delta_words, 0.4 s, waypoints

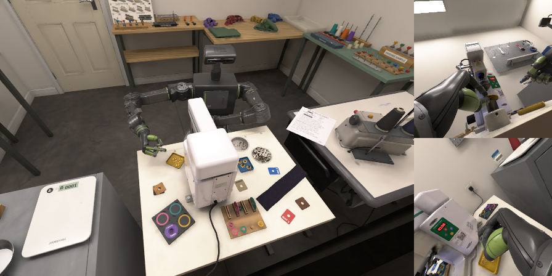R -166 659 531, 94 17 -28, -29 0 -96, 0, tips 21 44 80, 17 48 125, 6 44 74, -10 40 66, -22 39 60. L -7 685 639, -28 13 -95, -3 99 14, 0, tips 16 -37 125, 17 -54 126, 6 -45 64, -10 -42 57, -22 -41 52. Base. Camera 1515, 3 73 68, 100 -4 0

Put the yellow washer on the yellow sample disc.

R right 0t500500500i500500500m500500501r500500500l500500500 L right 0 open 5t500505500i499493500m500501506r500501506l501503505 B500500500
